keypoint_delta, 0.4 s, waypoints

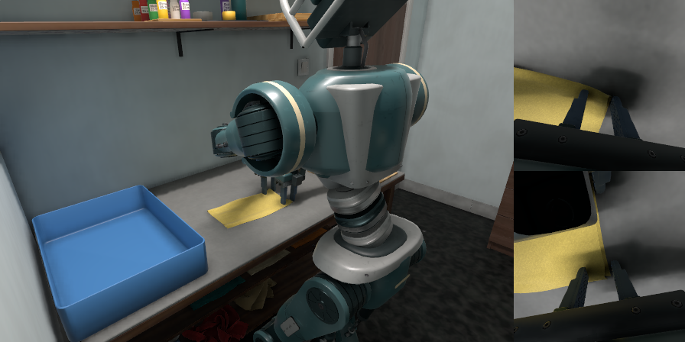R 95 556 1014, -9 100 3, 78 5 63, 37. L 27 556 1099, -3 100 -2, 78 4 62, 35. Base. Camera 570, -1 40 92, 100 4 0

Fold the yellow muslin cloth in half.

R499503500505499503490500492 L497503499495500495507500504 B500500500
